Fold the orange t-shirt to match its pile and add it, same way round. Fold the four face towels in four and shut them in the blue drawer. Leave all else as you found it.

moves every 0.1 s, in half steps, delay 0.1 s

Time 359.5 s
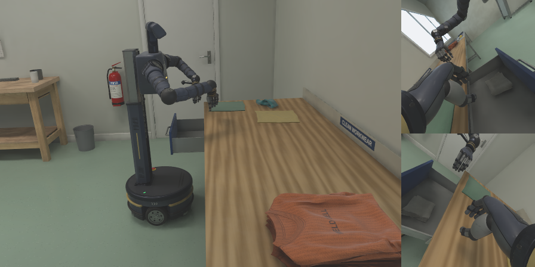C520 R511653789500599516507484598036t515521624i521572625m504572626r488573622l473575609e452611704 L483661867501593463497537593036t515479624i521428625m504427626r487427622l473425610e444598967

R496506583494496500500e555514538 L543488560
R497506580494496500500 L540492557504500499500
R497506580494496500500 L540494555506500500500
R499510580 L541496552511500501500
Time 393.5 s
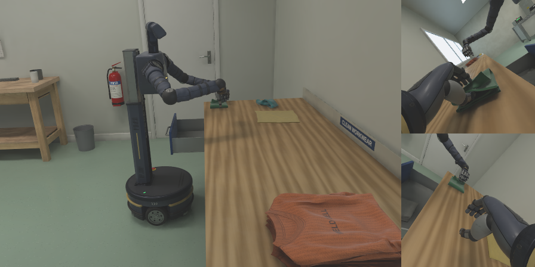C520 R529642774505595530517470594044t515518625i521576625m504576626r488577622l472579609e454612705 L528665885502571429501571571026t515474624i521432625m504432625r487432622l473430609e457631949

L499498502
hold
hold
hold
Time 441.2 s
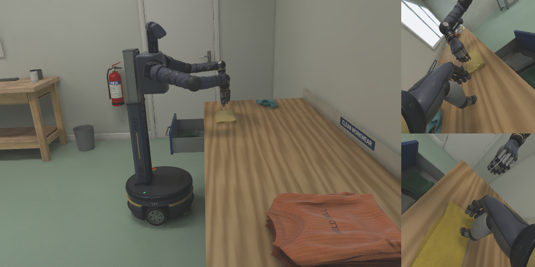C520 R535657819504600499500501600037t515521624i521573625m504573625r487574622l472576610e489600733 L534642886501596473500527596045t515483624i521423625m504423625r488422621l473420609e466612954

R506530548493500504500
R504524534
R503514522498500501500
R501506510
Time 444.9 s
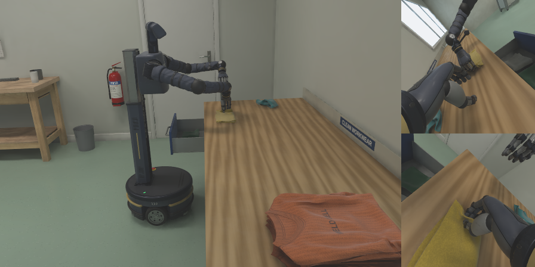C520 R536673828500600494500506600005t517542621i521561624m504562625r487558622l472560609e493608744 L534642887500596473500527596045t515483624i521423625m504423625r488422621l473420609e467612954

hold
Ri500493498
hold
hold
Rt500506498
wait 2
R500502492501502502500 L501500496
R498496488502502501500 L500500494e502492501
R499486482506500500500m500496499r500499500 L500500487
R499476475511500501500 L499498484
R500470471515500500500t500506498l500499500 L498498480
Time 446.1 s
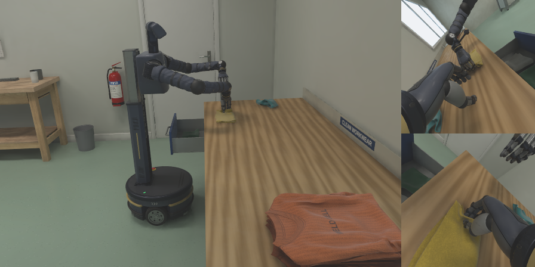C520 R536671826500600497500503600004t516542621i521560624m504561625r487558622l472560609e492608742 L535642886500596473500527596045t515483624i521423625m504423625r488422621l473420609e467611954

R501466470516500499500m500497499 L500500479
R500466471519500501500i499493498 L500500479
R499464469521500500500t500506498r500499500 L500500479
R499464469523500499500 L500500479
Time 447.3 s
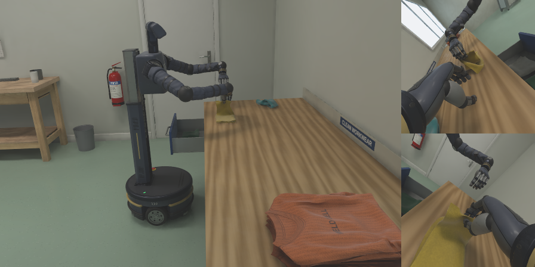C520 R536650807500590543501457590002t516544621i521561625m504560625r487556621l472558609e474613720 L534642872500596473500527596045t515483624i521423625m504423625r488422621l473420609e472613949

R499502461521500500500 L500500479
R498514459519500501500 L500500479
R500522458517500501500 L500500479
R500526458517500501500e485518498 L500500479
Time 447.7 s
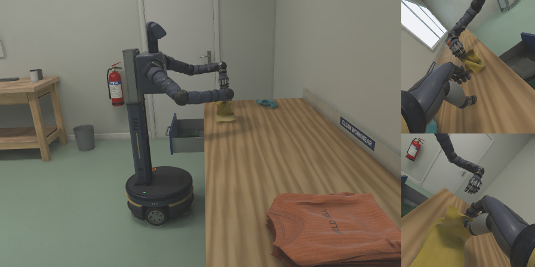C520 R536649799500582557501443582002t516544621i521561625m504560625r487556622l472557609e469618718 L534642867500596473500527596045t515483624i521423625m504423625r488422621l473420609e474614947

R499528461516500499500 L499500477
R499528463512500498500 L499500477
R499526463508498500500e490526509 L500500479
R500526465506498500500 L500500479
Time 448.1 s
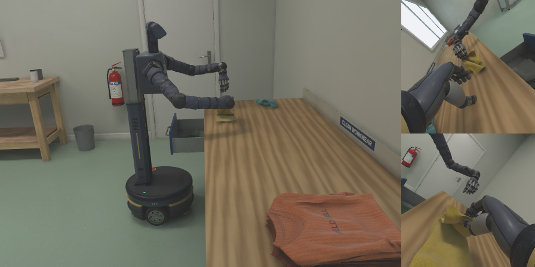C520 R536655790500575566501434575002t516544621i521561625m504560625r487556622l472557609e465622718 L535642862500596473500527596045t515483624i521423625m504423625r488422621l473420609e476615945

R498528465504500501500 L498500480
R500528466504500501500 L498498480
R498528467504500501500e498522515 L500498479
R500528471504500501500 L500500479
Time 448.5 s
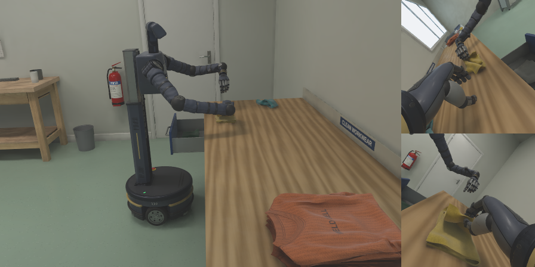C520 R536661782500572569500431572002t516544621i521561625m504560625r487556622l472557609e464626720 L534642858500596473500527596045t515483624i521423625m504423625r488422621l473420609e478616943

R498526473 L499500482
R501518481502500499500 L498500488
R500512487 L500500494
hold
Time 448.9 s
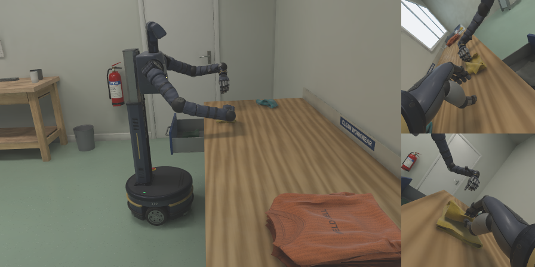C520 R536666777500570571500429570002t516544621i521561625m504560625r487556622l472557609e464629722 L534642854500596473500527596045t515483624i521423625m504423625r488422621l473420609e479616941

hold
R500500500
hold
L499502498t500498500i500503500m500503500r500503500l500503500
L502504493498502499500t501494500m500501500
L504510486494502500500t500498500i500502500m500502500
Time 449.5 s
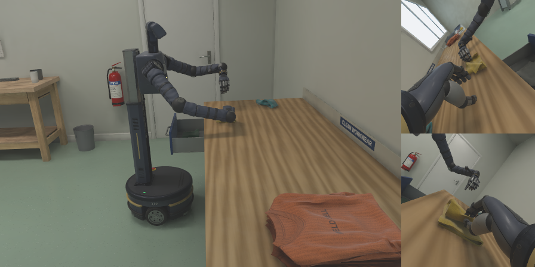C520 R536667776500570571500429570002t516544621i521561625m504560625r487556622l472557609e465630723 L535642853500596473500527596045t515483624i521424625m504423625r488423621l473421609e479616940

L507518475489504499500t500494500i500503500m500501500e504514486
L509524466487506498500t500501500i501500500
L510530457482506497500i500499500
L509534453480508496500i500499500
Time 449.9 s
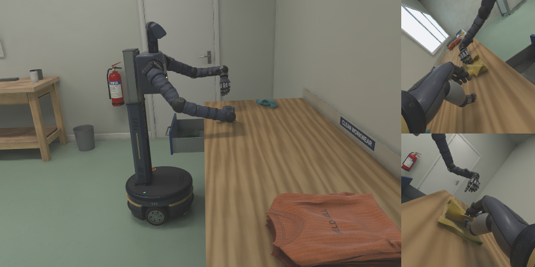C520 R536667776500570571500429570002t516544621i521561625m504560625r487556622l472557609e465630723 L536646848500594466503534594037t515478624i521427625m504425625r488425621l473423609e481619937

L508534452480508496500
L506532452480508498500
L505534453480508498500
L502534451480508496500t500499500i500501500r500501500l499501500
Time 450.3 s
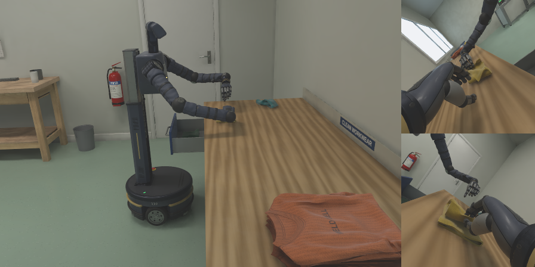C520 R536667776500570571500429570002t516544621i521561625m504560625r487556622l472557609e465630723 L538653837499588452510548587040t515480624i521426625m504425625r488425621l473423609e482628928

L502534451480506496500t500495500i500503500m500501500
L500534450482506497500t500499500i500501500l500501500
L497532449485506498500
L495532449487504500500t500502500e503520455
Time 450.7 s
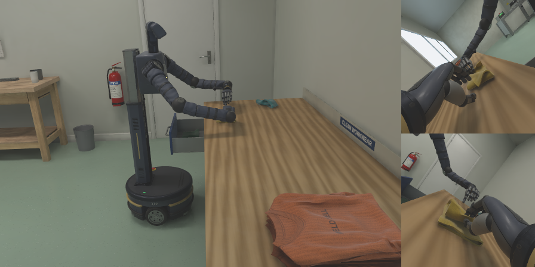C520 R536667776500570571500429570002t516544621i521561625m504560625r487556622l472557609e465630723 L538660826498580440516560579035t515478624i521428625m504426625r488426621l472424609e482636917

L494530454488504502500
L494526460490504501500
L495518470494502500500
L497510482496500499500
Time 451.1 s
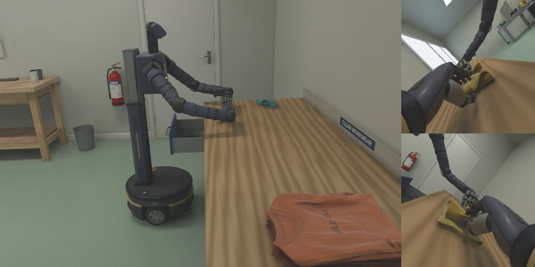C520 R536667776500570571500429570002t516544621i521561625m504560625r487556622l472557609e465630723 L537666815496574433518567572038t515479624i521427625m504426625r488426621l473424609e482640907

L498504492
hold
hold
L499502496
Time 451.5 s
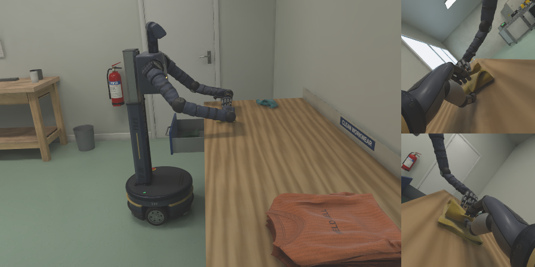C520 R536667776500570571500429570002t516544621i521561625m504560625r487556622l472557609e465630723 L537667813496573431518568571038t515479624i521427625m504426625r488426621l473424609e482641905

L495504491
L493506483
L492504480
L491502476
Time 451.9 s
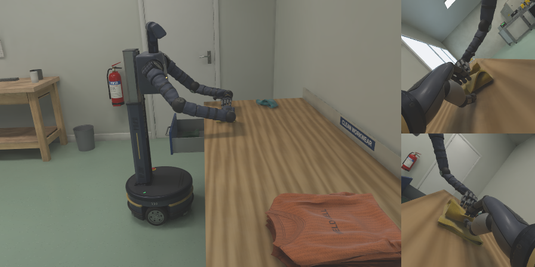C520 R536667776500570571500429570002t516544621i521561625m504560625r487556622l472557609e465630723 L536668810496573431518568571038t515479624i521427625m504426625r488426621l473424609e481642904

L492500475
L494500481t500501500
L497500489
L498500494
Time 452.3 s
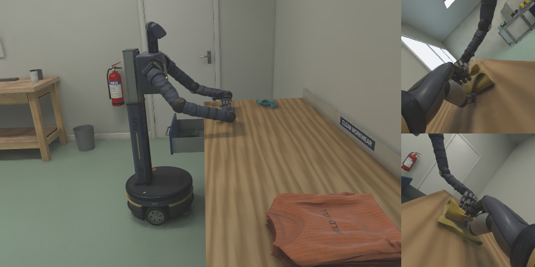C520 R536667776500570571500429570002t516544621i521561625m504560625r487556622l472557609e465630723 L535669806496573432518568571037t515479624i521427625m504426625r488426621l473424609e481643901

hold
Lr500503500l500503500
Lt500495500i500503500m500501500r500506500l500506500
Lt501489498i500506499m500503499
Lt501485497i500508498m500504499r500504500
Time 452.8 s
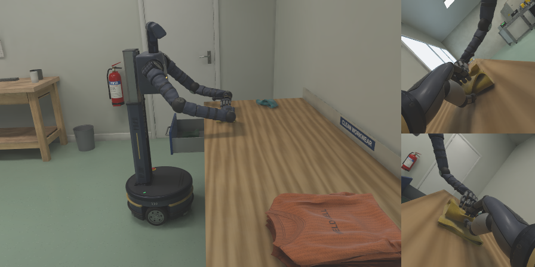C520 R536667776500570571500429570002t516544621i521561625m504560625r487556622l472557609e465630723 L534669805496573432518568571037t515479624i521428625m504426625r488429621l473427609e481643901

Lt501488497i500507498m500505499r500503500l500503500
Li500505499r500503500l500503500
L501498502t500496499i500504500m500503500r500503500l500503500
Lt500497500m500502500r500503500l500503500
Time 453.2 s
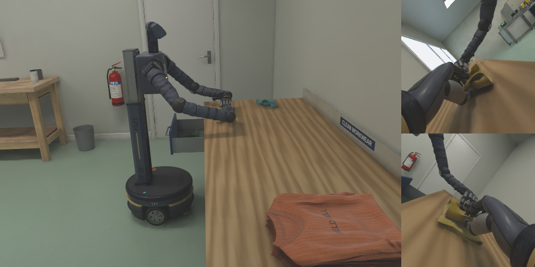C520 R536667776500570571500429570002t516544621i521561625m504560625r487556622l472557609e465630723 L534669805496573431518568571016t516464621i521436624m504432624r488434621l473431609e481643901

Lt500497500i500503500m500502500
L499498502t500496499i500504499m500503500r500503500l500503500
Lt500496499i499505499m500503500l500503500
L501500502t501495499m500503500r500503500
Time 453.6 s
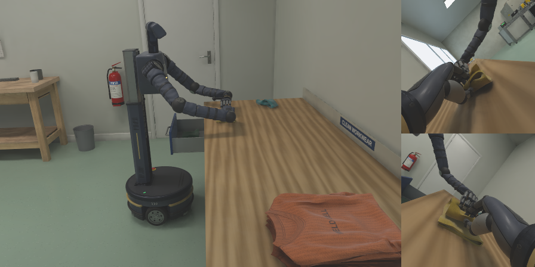C520 R536667776500570571500429570002t516544621i521561625m504560625r487556622l472557609e465630723 L535668805496573431518568571012t516463622i521437624m504434624r488437621l473434609e481643901

Ll500502500
L501498502t501495499i500505499m500502500r500502500l500502500
hold
Lt501495499i500506499m500502500r500501500l500502500
Lt502494499i500506499m500502500r500502500
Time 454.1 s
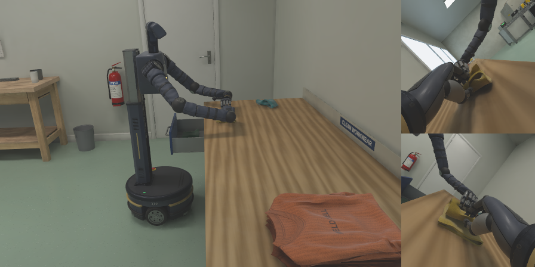C520 R536667776500570571500429570002t516544621i521561625m504560625r487556622l472557609e465630723 L535668806496573431518568571008t514461622i521439624m504437624r488440621l473438609e481643901

L501498502m500502500l499502500
Lt502494498i500506498m500503499r500502500
Lt502493498r500502500l500502500
Li499507498m500503499
hold
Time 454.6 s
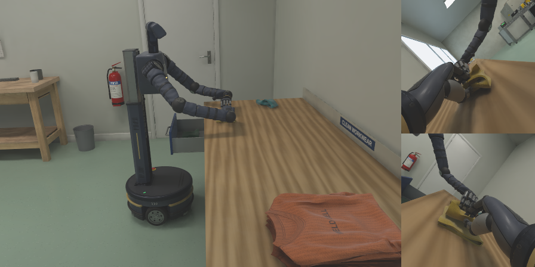C520 R536667776500570571500429570002t516544621i521561625m504560625r487556622l472557609e465630723 L535668806496573431518568571005t515460622i521440625m504439624r488443621l473441609e481643901

Lr500501500l500501500
Li500507498m501503499
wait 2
Lm500503499l500501500
hold
Lr500501500
Lt501492497
Lm500503499
hold
L500498500t501496499i499505499m500502500r500498500l500498500
L498494499t501504501i500499500m500499500r500493500l499493500
L497490497t500510502i500495500m500497500r500491500l499491500
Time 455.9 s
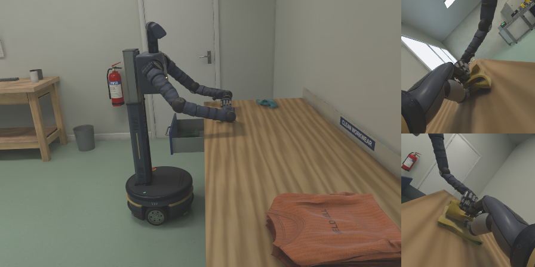C520 R536667776500570571500429570002t516544621i521561625m504560625r487556622l472557609e465630723 L535668806496573431518568571006t515461623i521441625m504439625r488444621l473442609e481643901

L496490495t500510502m500496500r500492500l500493500
L498492494t500512501i500492500m500494500r500493500l500493500
L498494494t500505500i500496500m500497500r500496500l500496500
Lt500504500i500496500m500496500r500496500l500496500
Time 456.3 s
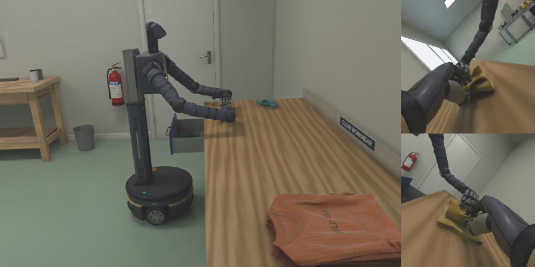C520 R536667776500570571500429570002t516544621i521561625m504560625r487556622l472557609e465630723 L534666805496573432518568571024t515473624i521434625m504434625r488434621l472432609e482642902

L499496498t500501500i500499500
hold
hold
L498498499
L498494499
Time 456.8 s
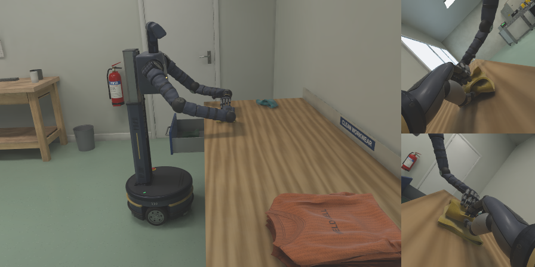C520 R536667776500570571500429570002t516544621i521561625m504560625r487556622l472557609e465630723 L534665804496573431518568571028t515475624i521432625m504431625r488431621l473430609e482642901

L497486497
L497482497e508490506
L499484496e508490506
R498500501 L499490498
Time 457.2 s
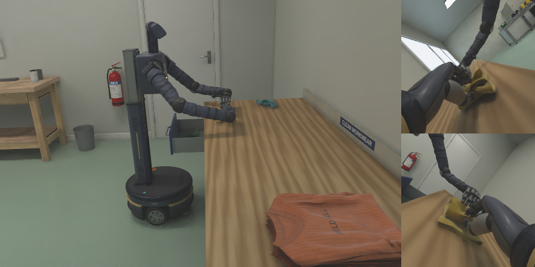C520 R536667776500570571500429570002t516544621i521561625m504560625r487556622l472557609e465630723 L533663804496573431518568571028t515475624i521432625m504431625r488431621l473429609e482641902

hold
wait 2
Lt500498500i500502500m500502500r500502500l500502500
Lt501495499i500501500m500501500r500505500l500505500
Lt500498500i500501500m500502500r500502500l500501500
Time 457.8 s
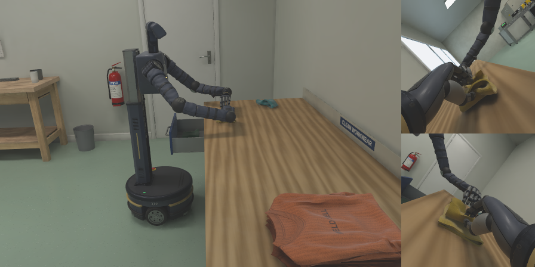C520 R535667776500570571500429570002t516544621i521561625m504560625r487556622l472557609e464630722 L533662803496573431518568571027t515474624i521433625m504432625r488432621l473430609e483641903

Lt500495499i500501500r500504500l500504500
Lt500499500i500502500m500503500r500501500l500501500
Lt500498500i500501500m500501500r500503500l500504500
L498500501t501494499i500504500m500501500r500503500
Lt500499500i500501500r500503500l500503500
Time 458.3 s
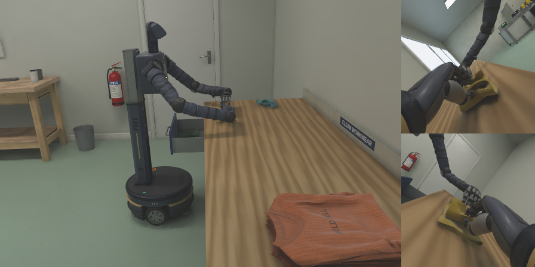C520 R535667776500570571500429570002t516544621i521561625m504560625r487556622l472557609e464630722 L533662803496573431518568571021t515470624i521435625m504435625r488436621l473434609e483641903

Lt500495499i500503499m500502500r500503500l500502500
L501500502t500501500i500501500m500501500l500502500
Lt500496499i500503499
Lt500502500i500498500
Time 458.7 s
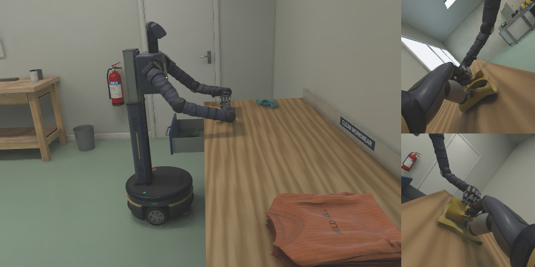C520 R535667776500570571500429570002t516544621i521561625m504560625r487556622l472557609e464630722 L533662804496573431518568571015t515467623i521437625m504436625r488440621l473438609e483641903

Lt500496500i500501500m500501500
Lt501492498i500503499m500503499
Lt501489497i500505499
Lt499505502i500499501m500500501
L501500502t499503502i500498501m500499501r500501500l500501500
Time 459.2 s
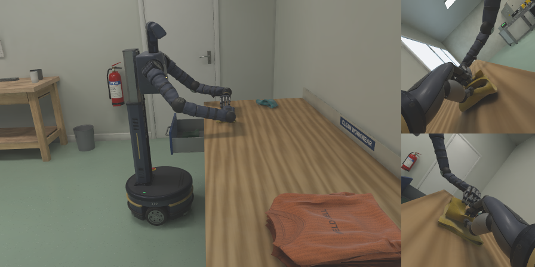C520 R535667776500570571500429570002t516544621i521561625m504560625r487556622l472557609e464630722 L533662804496573431518568571005t516459622i521441624m504438624r488440621l473438609e483641903

Lt500498500i500502500m500501500r500502500
Lt501489496i500506498m500504498r500503500l500503500
Lt501494498i500504499m500503499
L499502502t499506502i500497501m500499501l500501500
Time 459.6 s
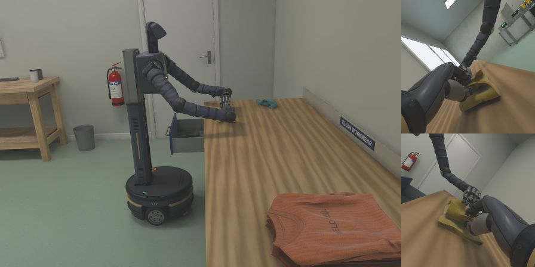C520 R535667776500570571500429570002t516544621i521561625m504560625r487556622l472557609e464630722 L533662804496573431518568571003t516459622i521441624m504439624r488442622l473440609e483641903

Lt500502501i500499501m500499501
Lt500496499i500503500m500501500
Lt501489496i499506498m500503499l500501500
L500500500i499506498m500503499r500501500
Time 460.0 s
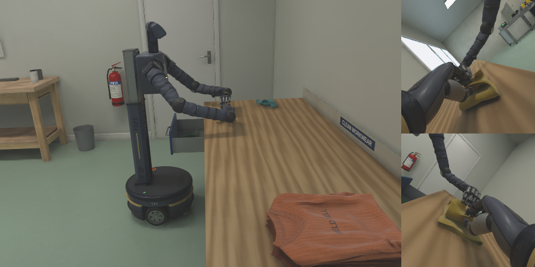C520 R535667776500570571500429570002t516544621i521561625m504560625r487556622l472557609e464630722 L533662804496573431518568571005t516460623i521441625m504439625r488443621l473441609e482641903

Lt501492497l500502500
hold
hold
Lm500501500
hold
hold
Lr500501500
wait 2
R499498498t500505499m500496499l500501500
R501498496t500498501i500496498m500499499r500503500l500504500
R501498496t499490503i500500499m500502500r500507500l500507500
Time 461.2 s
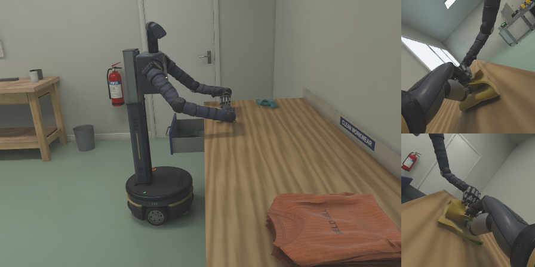C520 R535667776500570571500429570002t516544621i521561625m504560625r487556622l472557609e464630722 L533662804496573431518568571000t515457622i520442625m504442624r488445621l473443609e482641903

R501498496t499486503i500503500m500504500r500509500l500507500
R500498494t499486502i500506501m500506501r500507500l500507500
R500498494t500491501r500505500l500505500
R499498496t500494500i500505500m500505500r500505500l500506500
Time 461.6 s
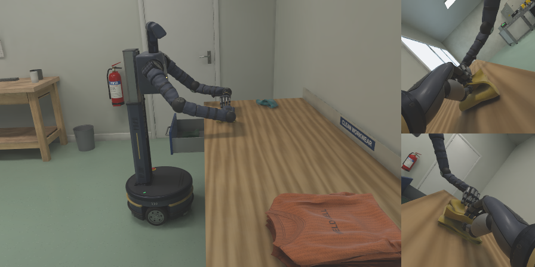C520 R536666775500570571500429570018t515531624i521564625m504564625r487564622l472565609e465629722 L533662804496573431518568571000t515457622i520442625m504442624r488445621l473443609e482641903

R499498496
R499498496t500496500i500504500m500504500r500504500l500504500
R500498494i500503500m500503500r500503500l500503500
R501498489t500497500m500503500r500503500l500503500 L500498500
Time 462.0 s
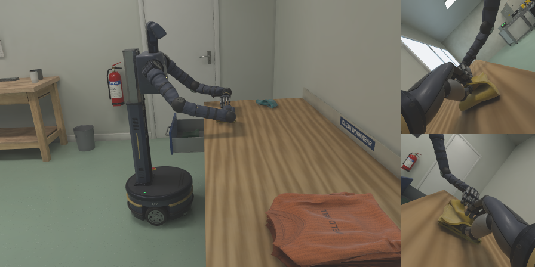C520 R535666774500570571500429570029t515525624i521569625m504569625r487569622l472571609e464629722 L533662804496573431518568571000t515457622i520442625m504442624r488445621l473443609e482641903

R499498484
R500496471i500501500
R499492461
R499484456492502500500
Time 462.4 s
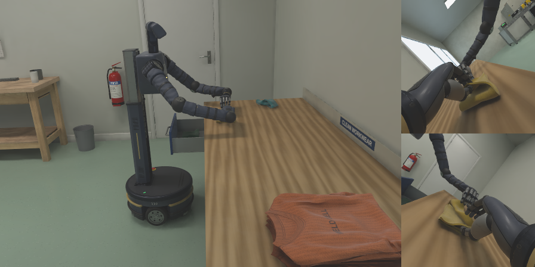C520 R536665770500570571500429570034t515522624i521571625m504572625r487572622l472574609e465628722 L533662804496573431518568571000t515457622i520442625m504442624r488445621l473443609e482641903

R500476458484504501500
R499464463477506501500 L499498496504502499500
R498456465475508501500t500498500i500502500m500502500r500502500l500502500 L498494492506502498500
R497456463475506501500e480454462 L497488484511502495500
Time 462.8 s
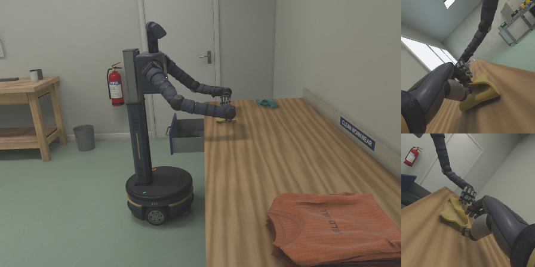C520 R536661761502577563503437577034t515522624i521571625m504572625r487572622l472574609e462623716 L533662804496573432519567572000t515457622i520442625m504442624r488445621l473443609e483640903

R498462459480504502500e487458471 L496486480517502493500
R499470456484504501500 L497484476520502492500
R499474454486502502500 L494488475523502493500
R498476451486500502500 L494488473523502493500
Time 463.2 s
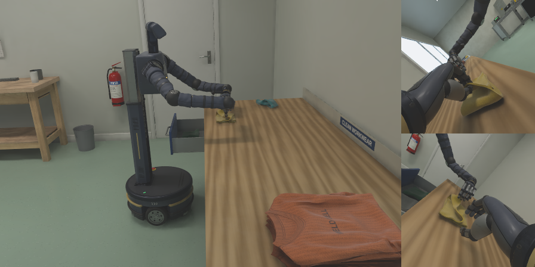C520 R535653751503587550507450586038t515521624i521573625m504573625r487574622l472576609e459615709 L533659800498581441523558579000t516457622i520442625m504442624r488445621l473443609e487636902

R498480451485498500500 L494492475522502491500
R498484452487500500500 L492496473522502489500
R497486457490500501500 L490498474520502490500
R497492468492500502500 L491500476520504490500t501492497
